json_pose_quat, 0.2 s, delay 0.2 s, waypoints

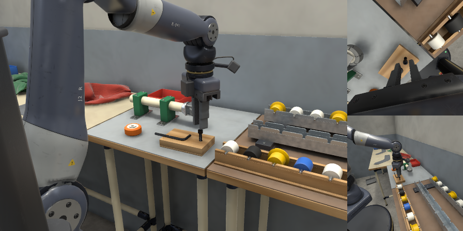R 325 -327 75, -1 1 -100, -96 -27 0, 23. Base. Camera -385 -153 384, 92 -14 -37, -16 -99 -5
{"arm": {"position": [0.325, -0.327, 0.075], "rotation": [0.001, -0.796, 0.605, 0.004], "gripper": 0.023}, "base": [0.000, 0.000, 0.000]}

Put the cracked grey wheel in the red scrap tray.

{"arm": {"position": [0.339, -0.334, 0.090], "rotation": [0.045, -0.565, 0.824, 0.006], "gripper": 0.031}}
